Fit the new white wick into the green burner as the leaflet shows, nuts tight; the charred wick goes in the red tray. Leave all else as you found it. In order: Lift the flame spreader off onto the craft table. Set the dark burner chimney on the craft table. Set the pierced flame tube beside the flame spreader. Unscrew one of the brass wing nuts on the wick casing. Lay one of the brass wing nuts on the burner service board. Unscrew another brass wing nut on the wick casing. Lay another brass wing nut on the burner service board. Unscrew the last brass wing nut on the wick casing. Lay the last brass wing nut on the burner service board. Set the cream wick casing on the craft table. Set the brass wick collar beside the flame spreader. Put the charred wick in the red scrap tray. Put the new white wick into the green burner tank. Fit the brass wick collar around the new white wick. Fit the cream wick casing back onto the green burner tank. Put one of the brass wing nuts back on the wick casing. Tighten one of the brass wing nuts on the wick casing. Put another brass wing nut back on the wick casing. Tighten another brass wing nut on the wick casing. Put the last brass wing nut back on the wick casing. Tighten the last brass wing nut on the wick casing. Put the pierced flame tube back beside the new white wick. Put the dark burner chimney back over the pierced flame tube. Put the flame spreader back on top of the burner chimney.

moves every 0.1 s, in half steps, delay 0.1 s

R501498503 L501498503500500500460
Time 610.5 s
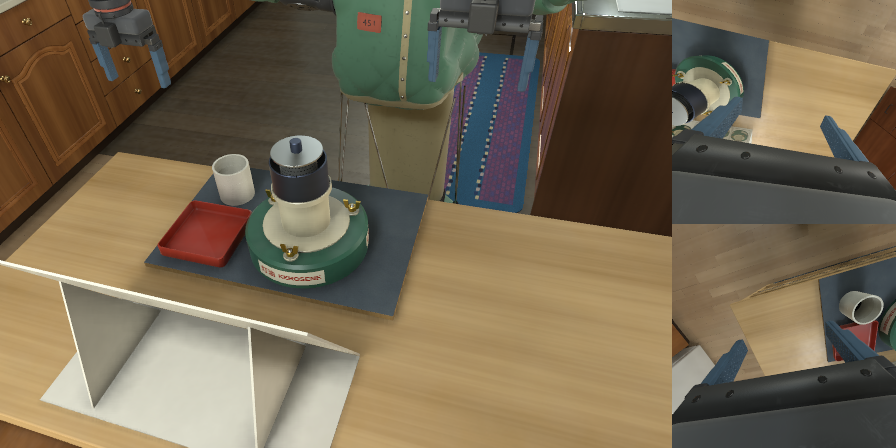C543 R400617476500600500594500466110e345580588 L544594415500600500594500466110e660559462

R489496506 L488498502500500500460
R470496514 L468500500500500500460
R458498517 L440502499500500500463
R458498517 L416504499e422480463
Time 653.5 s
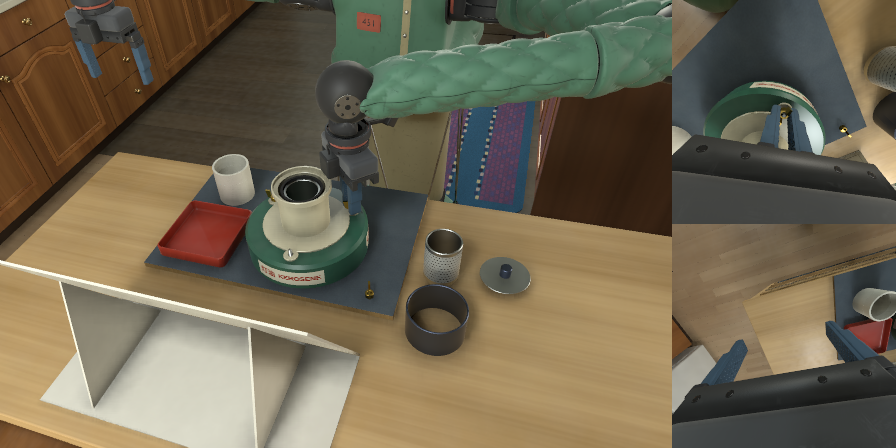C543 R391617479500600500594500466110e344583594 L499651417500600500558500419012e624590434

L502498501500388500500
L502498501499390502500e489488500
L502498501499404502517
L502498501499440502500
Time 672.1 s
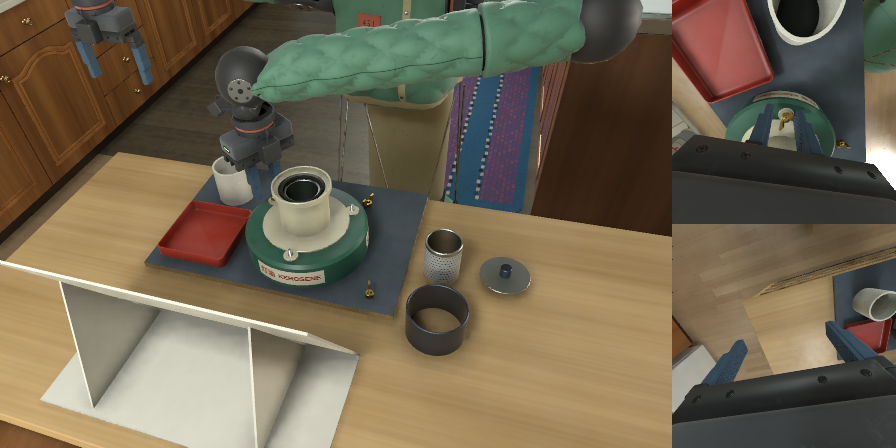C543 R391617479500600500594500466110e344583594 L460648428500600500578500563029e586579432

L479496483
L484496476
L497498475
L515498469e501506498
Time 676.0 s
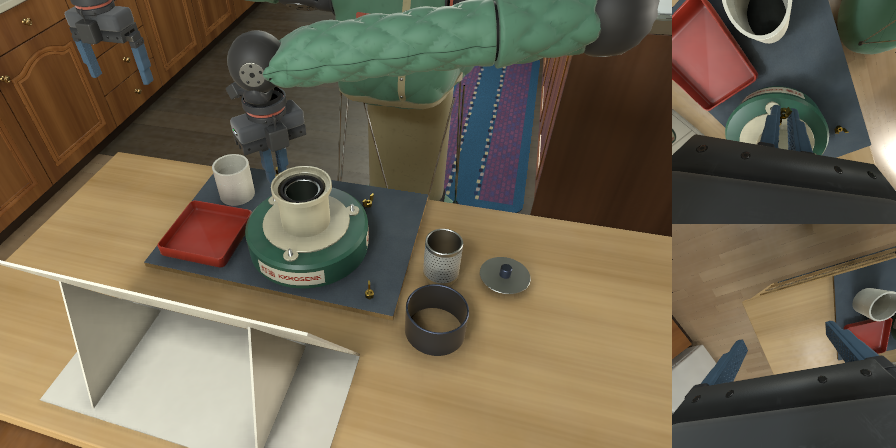C543 R391617479500600500594500466110e344583594 L467645433500600500591500541012e593577433

L531544576500584500500e513540490
L527562565500572500500
L519570543503546499500
L510566522503522499500
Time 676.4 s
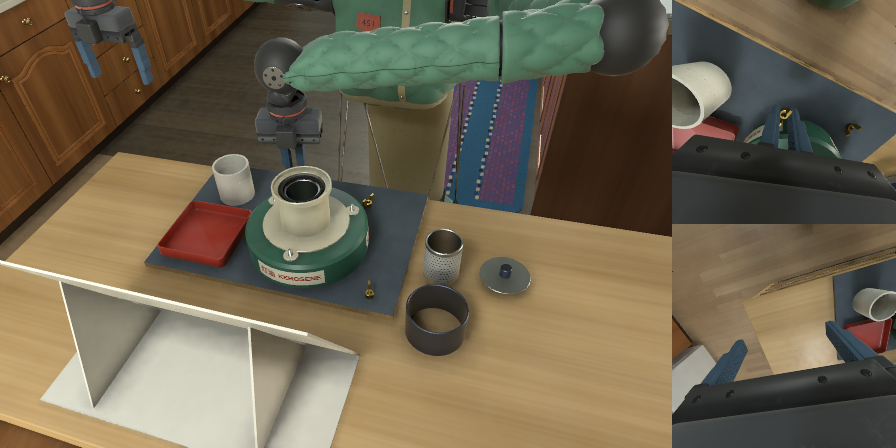C543 R391617479500600500594500466110e344583594 L473658448500600500598500482012e597587430

L505550509500510500500
L503530503
hold
L503500503
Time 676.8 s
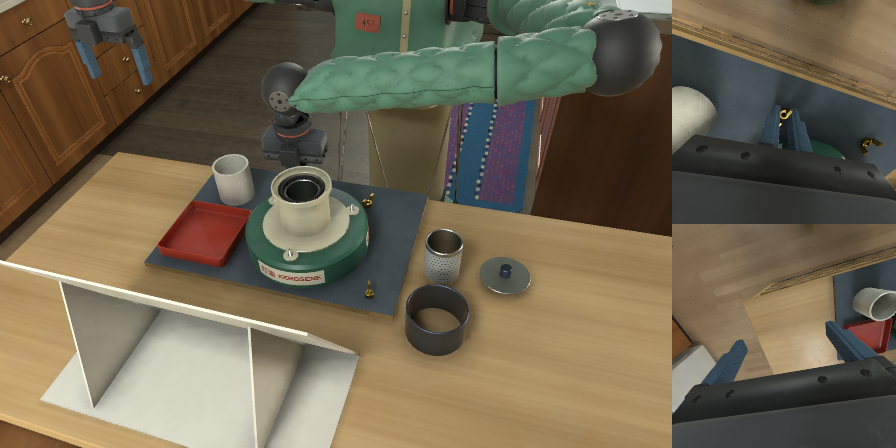C543 R391617479500600500594500466110e344583594 L474666449500600500597500478012e597591430

hold
hold
L504500502500500500518
hold
hold
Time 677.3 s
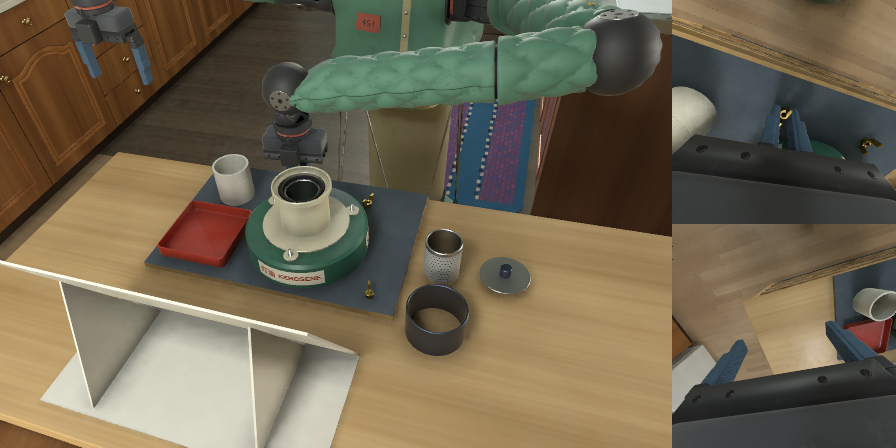C543 R391617479500600500594500466110e344583594 L474666449500600499597500478012e597591430

L502500501
L502494501
L502472501e493490501
L502446501e496476505
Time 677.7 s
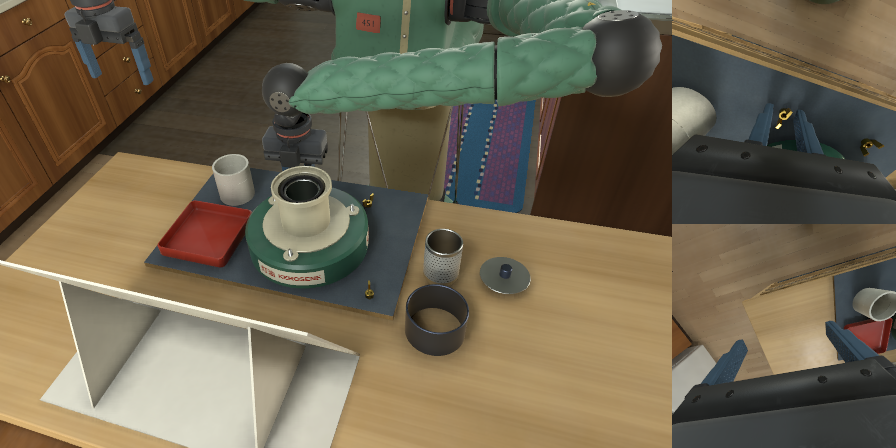C543 R391617479500600500594500466110e344583594 L474666449500600500597500478030e597590430

L502418501e501464507
L503400499e501460509
L505394489e502460510
L507396479500502500540e504464510
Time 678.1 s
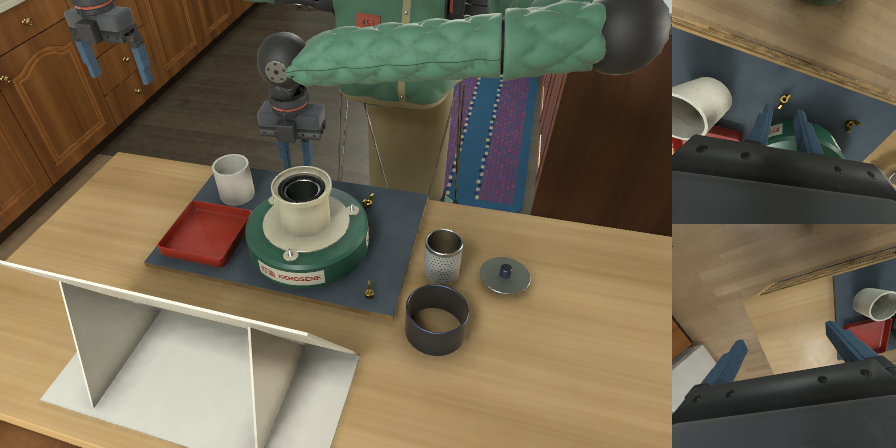C543 R391617479500600500594500466110e344583594 L474650449500600499598500478030e598583432

L508402460500504500540e507470509
L510412439500506500540e506478507
L513440421500508500540e504494502
L517464407500510500540e501508498
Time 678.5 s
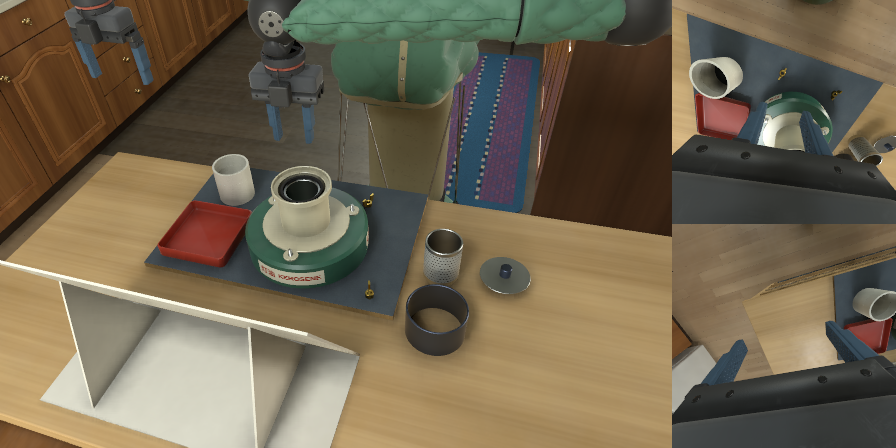C543 R391617479500600500594500466110e344583594 L475627437500600499597500474068e602574434

L517488401500510500536e498518495
L516502405500510500500
L513510423
L510510450498504499500
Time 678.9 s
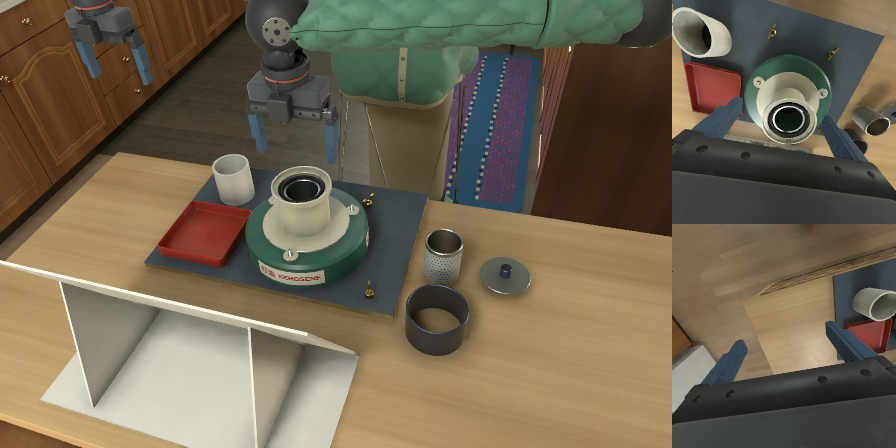C543 R391617479500600500594500466110e344583594 L478625419500600501595500468110e604576434

L506504476
hold
hold
hold
